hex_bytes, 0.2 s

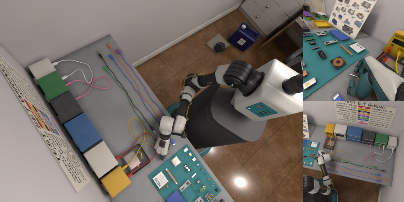R 300 1118 46, 38 91 -18, -42 0 -91, 13, tips 18 28 106, 17 67 108, 6 43 74, -10 41 64, -22 39 59. Base. Camera 1118, 18 94 30, 98 -18 0

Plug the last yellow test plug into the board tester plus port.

7A97FB7CF800800800DD68008008008008008008008008007FA7FA8128037F980D800800800
